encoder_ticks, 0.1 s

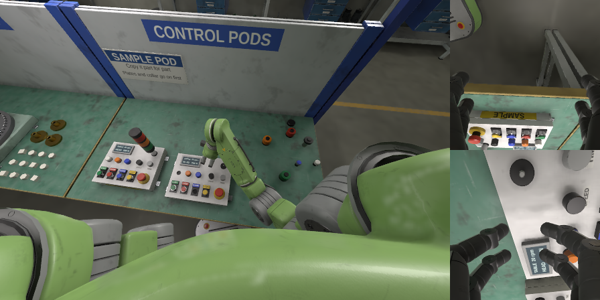R joints -27 -12 36 98 129 146 0, 412 9 113, 10 18 -98, -89 46 0, 37, tips 18 -26 147, 18 26 146, -18 26 147, -18 -26 147. L joints 91 -12 56 70 96 -165 -113, 151 575 125, 31 -9 -95, 28 96 0, 126, tips 18 74 147, 18 -74 147, -18 -74 147, -18 74 147. Torso joints 746. Base. Head -10 62. Camera 95 -10 773, 46 -8 -88, -18 -98 0
1736,1911,2461,3159,3517,3706,2048,37,18,-26,147,18,26,146,-18,26,147,-18,-26,147,3086,1906,2689,2846,3136,174,760,126,18,74,147,18,-74,147,-18,-74,147,-18,74,147,746,0,0,2048,1933,2753

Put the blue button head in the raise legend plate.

1849,1871,2507,3136,3491,3740,1912,37,18,-26,147,18,26,147,-18,26,146,-18,-26,147,3086,1907,2687,2848,3135,175,760,126,18,74,147,18,-74,147,-18,-74,147,-18,74,147,746,0,0,2048,1934,2753
